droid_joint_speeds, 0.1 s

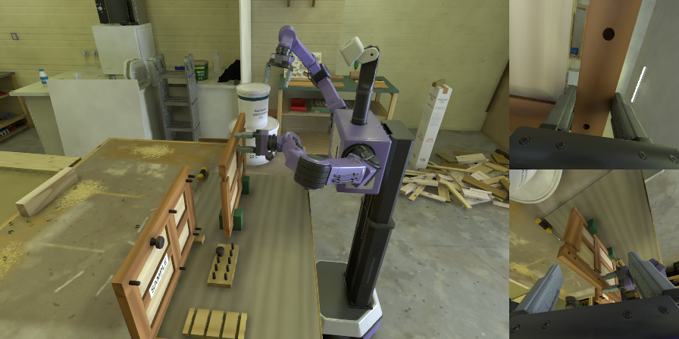R joints 147 54 83 93 89 127 118, 405 -200 500, 20 35 -91, -93 36 -7, 94. L joints 117 47 70 136 -19 103 161, 537 120 342, 100 2 -1, 1 1 100, 50. Torso joints 785. Base. Camera 358 1207 866, 9 -86 -51, -99 -10 0

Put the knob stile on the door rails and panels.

[0.00, 0.00, 0.00, 0.00, 0.00, 0.00, 0.00, 0.00, -0.04, 0.02, -0.06, 0.03, -0.10, 0.01, 0.03, 0.58, 0.000, 0.000, 0.000, 0.00]
